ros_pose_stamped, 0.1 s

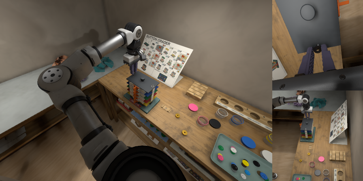R 761 118 203, 1 1 -100, -84 55 0, 17. Base. Head 10 47. Camera 248 13 594, 67 11 -73, 17 -99 0
pose: {position: {x: 0.7613, y: 0.1177, z: 0.2035}, orientation: {x: -0.476, y: 0.879, z: 0.003, w: 0.007}}
gripper: {position: 0.0173}
base: {forward: 0.0000, left: 0.0000, turn_left: 0.000}
head: {pan: 0.169, tilt: 0.822}

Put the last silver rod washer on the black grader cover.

pose: {position: {x: 0.7612, y: 0.1182, z: 0.2003}, orientation: {x: -0.476, y: 0.879, z: 0.003, w: 0.007}}
gripper: {position: 0.0125}
head: {pan: 0.172, tilt: 0.821}
